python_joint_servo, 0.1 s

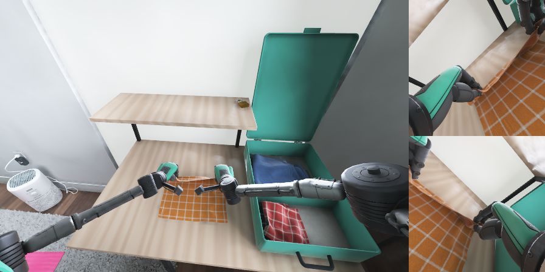R joints 71 19 -117 81 3 -52 106, 537 -9 67, 30 1 -95, 94 18 30, 0, tips 13 49 121, 22 54 125, 4 56 124, -12 50 122, -28 52 110. L joints 23 43 -52 90 -2 -31 57, 535 197 57, 30 -2 -95, -94 18 -30, 0, tips 13 -43 125, 20 -52 126, 2 -47 125, -12 -47 122, -28 -49 109. Torso joints 366. Base. Head 6 37. Camera 98 9 675, 77 8 -63, 11 -99 0
right.servo_j([1.238, 0.324, -2.046, 1.422, 0.053, -0.911, 1.856])
right.gripper.move(0.000)
right.move_thumb(0.013, 0.049, 0.121)
right.move_index(0.022, 0.054, 0.125)
right.move_middle(0.004, 0.056, 0.124)
right.move_ring(-0.012, 0.050, 0.122)
right.move_little(-0.028, 0.052, 0.110)
left.servo_j([0.405, 0.748, -0.911, 1.564, -0.036, -0.549, 0.995])
left.gripper.move(0.000)
left.move_thumb(0.013, -0.043, 0.125)
left.move_index(0.020, -0.052, 0.126)
left.move_middle(0.002, -0.047, 0.125)
left.move_ring(-0.012, -0.047, 0.122)
left.move_little(-0.028, -0.049, 0.109)
torso.move(0.366)
base.move(0.000, 0.000, 0.000)
head.move(0.107, 0.653)

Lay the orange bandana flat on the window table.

right.servo_j([1.214, 0.355, -2.066, 1.516, -0.047, -1.010, 1.913])
right.move_thumb(0.018, 0.067, 0.111)
right.move_index(0.020, 0.039, 0.119)
right.move_middle(0.005, 0.050, 0.122)
left.servo_j([0.287, 0.758, -0.841, 1.636, -0.186, -0.540, 1.074])
left.move_thumb(0.019, -0.074, 0.110)
left.move_index(0.019, -0.032, 0.118)
left.move_middle(0.005, -0.039, 0.121)
head.move(0.108, 0.655)
